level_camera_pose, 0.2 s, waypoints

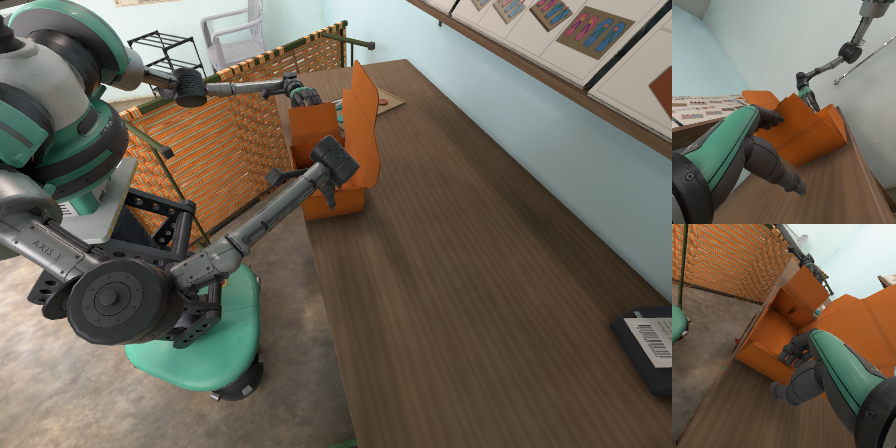R -35 473 506, 6 99 10, -17 -9 98, 38, tips 15 20 124, 21 73 125, 4 73 125, -12 73 121, -27 75 109. L -110 483 858, 32 57 -75, -20 82 54, 96, tips 15 12 123, 21 -105 124, 4 -107 126, -12 -107 122, -28 -104 102. Base. Camera 1369, -3 75 66, 100 4 0
R491618376506599510483491598038t500500500i500500500m500500500r500500500l500500500 L472621464532557425480582554096t500500500i500500500m500500500r500500500l500500500 B500500500

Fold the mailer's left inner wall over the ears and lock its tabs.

R491621376506599508483493598037i501500501m501500501 L475617453525563426482578560096t500499500m500500499
